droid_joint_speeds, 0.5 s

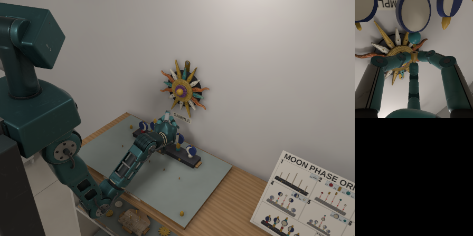R joints 17 9 124 8 -62 -72, 605 -42 208, 90 44 1, -39 78 50, 13, tips 0 -15 152, 14 8 152, -11 7 151. Torso joints 603. Base. Camera -302 -552 952, 72 37 -58, 50 -86 8

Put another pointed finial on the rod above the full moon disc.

[-0.03, 0.11, 0.06, -0.10, -0.33, -0.05, 1.00, 0.000, 0.000, 0.000, 0.000, 0.000, 0.000, 0.000, 0.000, 0.000, 0.000, 0.000, 0.000, 0.000]
